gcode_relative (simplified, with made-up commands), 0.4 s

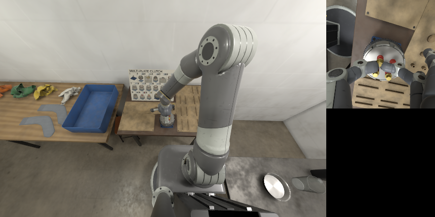R 424 156 112, 0 0 -100, 98 21 0, 4, tips 0 -16 158, 30 101 173, 0 12 160, -30 100 174. Camera 10 159 874, 55 1 -84, 3 -100 0

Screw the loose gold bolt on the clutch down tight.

G91 G1 X-0.8 Y-2.1 Z-0.1 A0.1 B0.1 C-48.2 S0.0
